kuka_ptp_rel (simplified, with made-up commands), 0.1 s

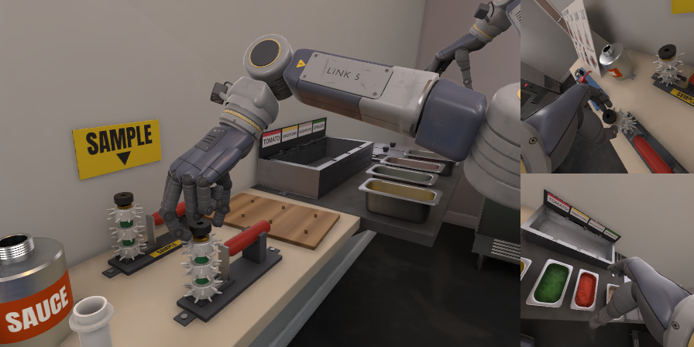R joints -62 89 51 102 -74 -99 -32, 485 -94 1098, 0 0 -100, 100 0 0, 96, tips 15 -12 123, 21 106 124, 4 106 125, -13 107 122, -28 104 102. L joints 76 79 -72 63 36 -89 71, 438 678 928, 0 0 -100, 1 -100 0, 37, tips 15 -21 124, 24 -73 125, 6 -73 125, -10 -40 66, -21 -39 59. Torso joints 521. Base. Camera 60 867 1133, 75 -58 -30, -61 -79 2

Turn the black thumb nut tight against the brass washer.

R: PTP_REL {A1 -0.02, A2 0.03, A3 -0.05, A4 0.01, A5 -0.04, A6 -0.03, A7 0.00}
L: PTP_REL {A1 -3.13, A2 0.79, A3 0.13, A4 -4.54, A5 -0.67, A6 -2.91, A7 4.74}
L: GRIP(26.9)
L: SET_thumb({thumb_x 0.0, thumb_y -8.0, thumb_z 0.0})
L: SET_index({index_x 0.0, index_y 8.0, index_z 0.0})
L: SET_middle({middle_x 0.0, middle_y 2.0, middle_z 0.0})
